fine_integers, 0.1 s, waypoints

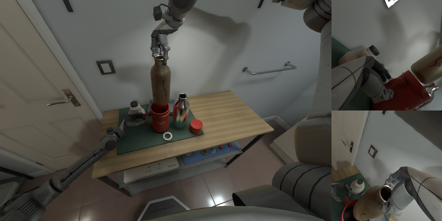R 630 -90 1306, 0 0 -100, 92 39 0, 41, tips 14 22 134, 25 78 136, 7 78 135, -11 72 131. L 601 37 965, 1 -100 0, -100 -1 0, 30, tips 15 -28 134, 25 -73 135, 7 -74 135, -11 -74 131. Base. Head -11 46. Camera 135 -15 1498, 68 -14 -72, -19 -98 0
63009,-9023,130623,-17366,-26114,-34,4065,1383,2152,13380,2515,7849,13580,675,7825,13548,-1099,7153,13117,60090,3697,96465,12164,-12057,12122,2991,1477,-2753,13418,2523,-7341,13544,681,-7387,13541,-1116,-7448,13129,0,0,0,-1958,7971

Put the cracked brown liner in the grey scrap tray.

64742,-10512,130727,-16963,-26485,-46,2599,1584,5169,12492,2327,5754,13057,652,6656,13163,-1102,7149,13120,60078,3746,96472,12233,-12076,12180,3062,1474,-2629,13381,2537,-7369,13543,678,-7339,13541,-1113,-7455,13126,-1,-20,3,-1862,7828
